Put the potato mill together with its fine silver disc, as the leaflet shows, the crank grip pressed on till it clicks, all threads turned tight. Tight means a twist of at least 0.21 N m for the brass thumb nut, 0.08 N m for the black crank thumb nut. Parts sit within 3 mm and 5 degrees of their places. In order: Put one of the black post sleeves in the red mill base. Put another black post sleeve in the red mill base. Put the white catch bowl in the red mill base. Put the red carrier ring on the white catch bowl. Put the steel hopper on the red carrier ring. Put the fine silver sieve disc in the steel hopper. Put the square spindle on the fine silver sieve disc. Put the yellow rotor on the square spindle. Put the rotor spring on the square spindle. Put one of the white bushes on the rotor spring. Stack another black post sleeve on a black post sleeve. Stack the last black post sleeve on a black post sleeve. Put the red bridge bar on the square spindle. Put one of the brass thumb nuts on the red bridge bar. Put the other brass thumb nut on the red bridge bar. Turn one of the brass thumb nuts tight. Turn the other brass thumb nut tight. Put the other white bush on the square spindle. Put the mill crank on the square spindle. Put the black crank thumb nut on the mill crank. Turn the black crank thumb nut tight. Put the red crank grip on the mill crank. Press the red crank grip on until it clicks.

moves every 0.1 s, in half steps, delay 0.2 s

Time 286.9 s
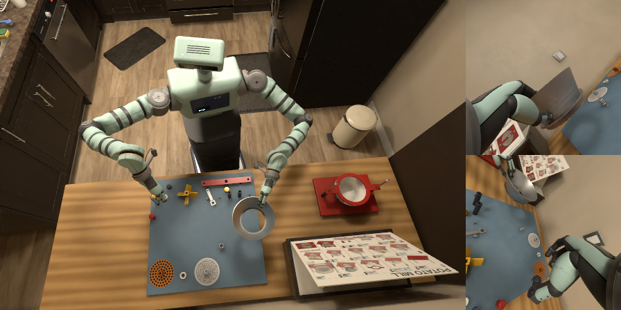C565 R426729316487599494565503424028t513512590i513567592m505536562e358709374 L529754312478571433514570570000t512466604i517455604m504453605e584755417

L544418485498478506500
L538426487498480504500m500504498
L530440491498484502500
L520460495498488502500
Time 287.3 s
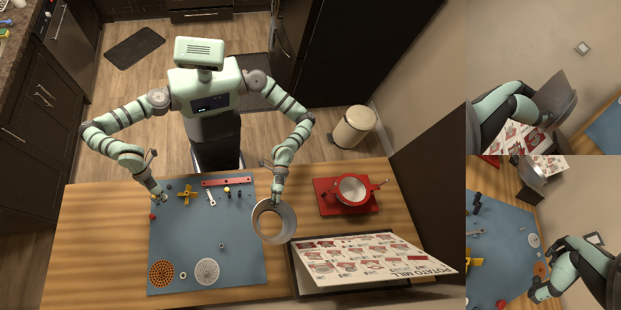C565 R427729316487599494565503424028t513512590i513567592m505536562e358709374 L541735308487570430498571571000t514466604i517454605m504455604e584748413

L508482500
L502492502
Li500508497m500501499
hold
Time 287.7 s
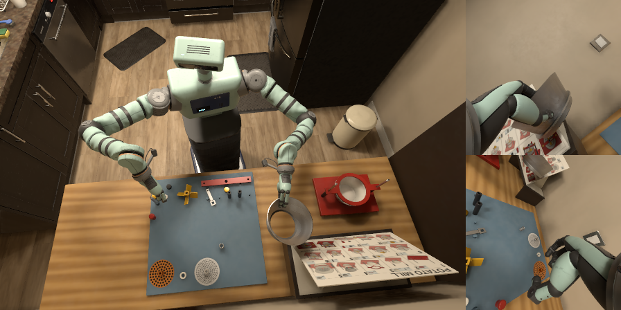C565 R426730316487599494565503424028t513512590i513567592m505536562e358709374 L543731307490570429494571571000t515466604i517453605m504456604e584746411

hold
L498496504
hold
L498496502498500498500
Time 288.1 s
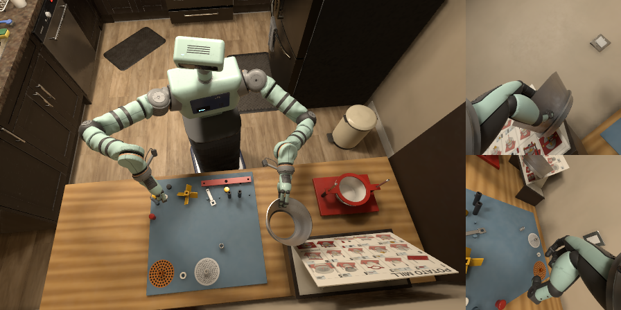C565 R426729316487599494565503424028t513512590i513567592m505536562e358709374 L543730307490570429494571570000t515466604i517454605m504455604e584746411

Lt500486494
L500496504
hold
hold
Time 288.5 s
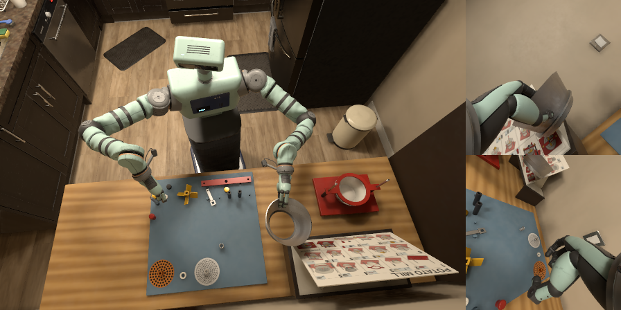C565 R426729316487599494565503424028t513512590i513567592m505536562e358709374 L543731306491570429494571570000t514466604i517454605m504455604e584746411

B501501507
B504502520
B507503535
B509505547
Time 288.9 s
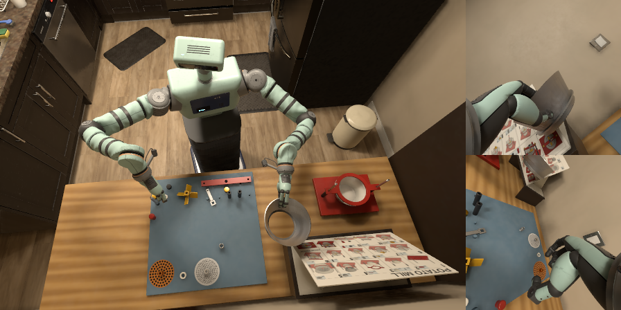C565 R430729314488599493567503426028t513512590i513567592m505536562e361709371 L547730308493570429493571570000t513466604i517454605m504454604e586746414

B511507557
Lt502486495i500506498m500505498 B512508565
B513508570
B513508572
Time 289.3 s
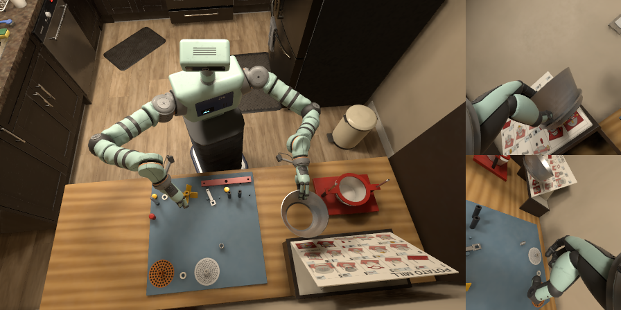C565 R460730307489599491578503438028t513512590i513567592m505536562e381709351 L576731321505570429481571568000t512466604i518455604m504453605e595746432

B513508571
B512507565
L498496504498500500500 B511506558
B509505548
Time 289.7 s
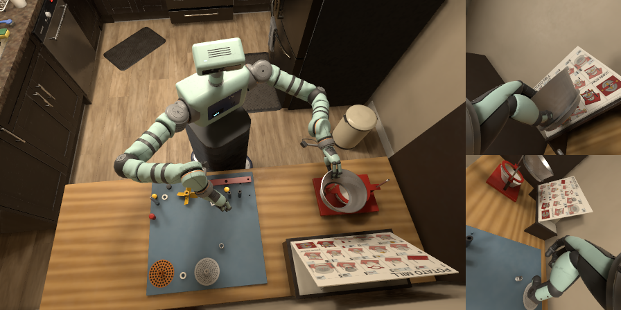C565 R497730305491599489590503456028t513512590i513567592m505536562e411709332 L608731344520570431467571562000t512466604i518455605m504453605e603746456

B507504536
B504503522
hold
hold
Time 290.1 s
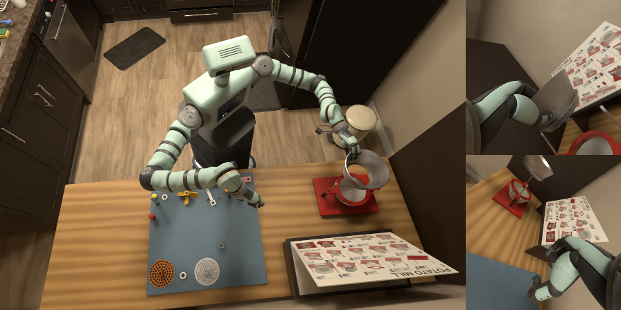C565 R516729308492599488594504466028t513512590i513567592m505536562e428708324 L622731358527570434460571558000t513466604i518455605m504454605e605746470

hold
hold
hold
hold
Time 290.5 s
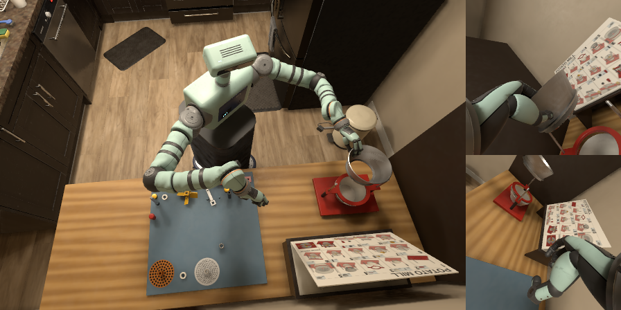C565 R517729308492599488594503467028t513512590i513567592m505536562e428709324 L622731359528570434460571558000t513466604i518455605m504454605e605746470

L500494504
Lt503485494
hold
hold
